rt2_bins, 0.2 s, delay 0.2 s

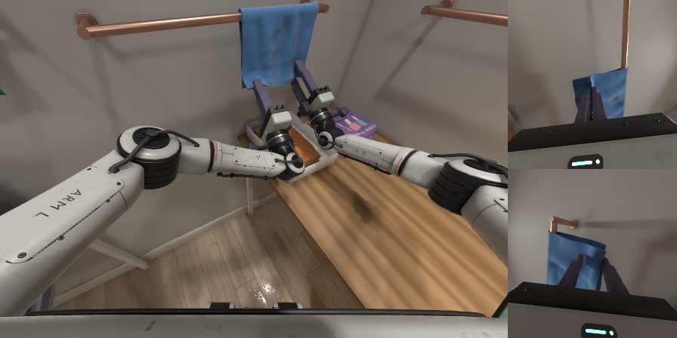R 769 -138 1050, 80 39 45, 42 18 -89, 47. L 653 -9 1055, 86 31 41, -38 -16 91, 3. Base. Head 0 50. Camera 147 0 1279, 64 0 -77, 0 -100 0

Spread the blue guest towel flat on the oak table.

0 129 128 127 128 128 128 202 128 128 128 128 128 128 253 128 128 128 128 128
